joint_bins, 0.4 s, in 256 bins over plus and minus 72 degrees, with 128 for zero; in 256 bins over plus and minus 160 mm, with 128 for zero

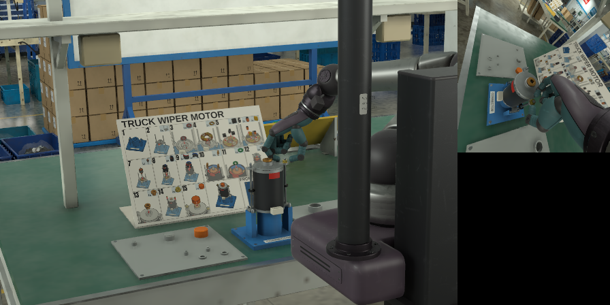R joints 64 69 83 94 -46 50 -38, 564 -30 178, 1 2 -100, 56 83 2, 10, tips 17 29 107, 17 65 108, 7 43 74, -10 40 66, -21 39 59. Torso joints 695. Base. Camera -1074 771 662, 90 -36 -24, -38 -93 -3

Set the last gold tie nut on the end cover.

128 127 129 127 129 129 128 31 128 128 128 128 129 128 128 128 128 128 128 128 128 128 128 128 128 128 128
